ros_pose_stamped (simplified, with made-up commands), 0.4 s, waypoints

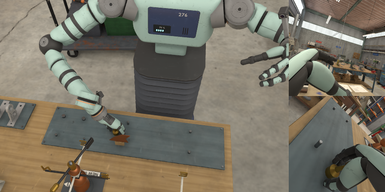R 394 -184 13, 0 0 -100, 32 95 0, 37, tips 13 15 104, 20 65 105, 5 64 106. L 506 196 565, 34 -89 -29, -88 -20 -42, 81, tips 13 10 103, 18 -89 104, 3 -89 105. Base. Camera 943 23 997, -61 -9 -79, -15 99 0
right_pose: {position: {x: 0.3938, y: -0.1836, z: 0.0131}, orientation: {x: -0.161, y: -0.987, z: -0.002, w: 0.001}}
right_gripper: {position: 0.0369}
right_thumb: {thumb_x: 0.0128, thumb_y: 0.0146, thumb_z: 0.1044}
right_index: {index_x: 0.0200, index_y: 0.0646, index_z: 0.1054}
right_middle: {middle_x: 0.0054, middle_y: 0.0635, middle_z: 0.1055}
left_pose: {position: {x: 0.5055, y: 0.1960, z: 0.5648}, orientation: {x: 0.543, y: -0.592, z: 0.554, w: 0.218}}
left_gripper: {position: 0.0806}
left_thumb: {thumb_x: 0.0127, thumb_y: 0.0103, thumb_z: 0.1033}
left_index: {index_x: 0.0178, index_y: -0.0890, index_z: 0.1043}
left_middle: {middle_x: 0.0034, middle_y: -0.0895, middle_z: 0.1053}
base: {forward: 0.0000, left: 0.0000, turn_left: 0.000}

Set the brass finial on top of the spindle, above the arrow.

right_pose: {position: {x: 0.3941, y: -0.1839, z: 0.0135}, orientation: {x: -0.161, y: -0.987, z: -0.002, w: 0.001}}
right_gripper: {position: 0.0227}
right_thumb: {thumb_x: 0.0129, thumb_y: 0.0223, thumb_z: 0.1045}
right_index: {index_x: 0.0200, index_y: 0.0571, index_z: 0.1054}
right_middle: {middle_x: 0.0054, middle_y: 0.0550, middle_z: 0.1056}
left_pose: {position: {x: 0.5055, y: 0.1959, z: 0.5648}, orientation: {x: 0.543, y: -0.593, z: 0.554, w: 0.218}}
